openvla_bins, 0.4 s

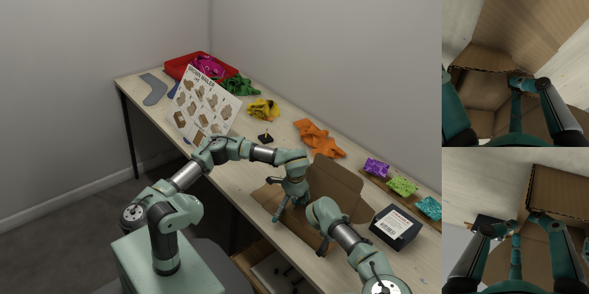R 395 291 1105, 48 45 75, -38 -67 64, 28, tips 0 -5 145, 28 17 151, -24 16 148. L 274 205 1255, 14 68 72, -28 -67 69, 76, tips 0 -3 139, 103 -58 121, -15 -7 146. Base. Camera 984, 3 -77 -63

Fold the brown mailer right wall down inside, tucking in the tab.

128 127 127 128 132 130 28 128 128 128 128 128 128 128 128 128 128 128 128 128 128 128 137 128 128 128 128 128 128 128 128 128 128 128 128
